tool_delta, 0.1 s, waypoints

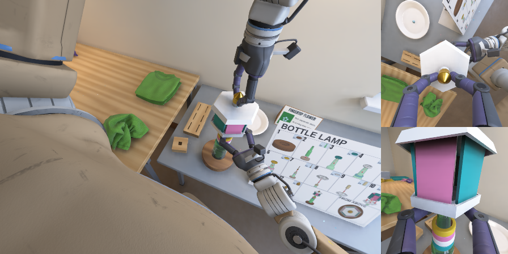R 130 412 284, -36 -2 93, 93 0 36, 26, tips 0 -21 145, 0 22 146. L 128 283 292, 0 100 0, 8 0 -100, 17, tips 0 17 144, 0 -17 145. Base. Head 40 55. Camera 666, 0 82 57, 100 0 0

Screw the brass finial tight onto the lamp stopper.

R500499500500499499486t500530484i500455473 L500500498500500517486t500470483i500544471 B500500500 E497499
